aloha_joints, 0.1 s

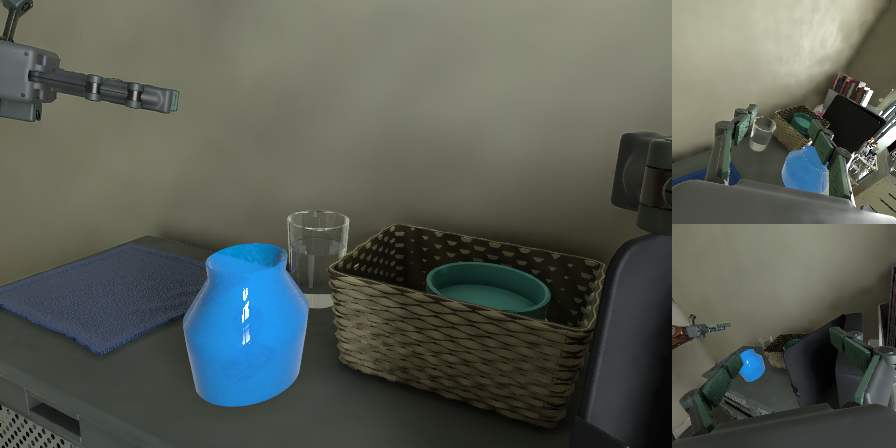R joints -7 37 36 122 -74 63 -42, 445 -326 313, 72 69 -7, 69 -72 -1, 138. L joints -3 70 3 118 -72 22 -31, 548 278 279, 77 -61 -17, -60 -79 10, 89. Torso joints 474. Camera 177 -325 353, 72 62 -31, 67 -75 3
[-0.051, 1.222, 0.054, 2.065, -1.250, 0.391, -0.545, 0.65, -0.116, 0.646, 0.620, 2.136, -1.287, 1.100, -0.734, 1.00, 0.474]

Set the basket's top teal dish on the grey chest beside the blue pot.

[0.191, 1.451, -0.228, 2.106, -1.669, 0.240, 0.059, 0.36, -0.116, 0.647, 0.619, 2.135, -1.286, 1.101, -0.735, 1.00, 0.474]
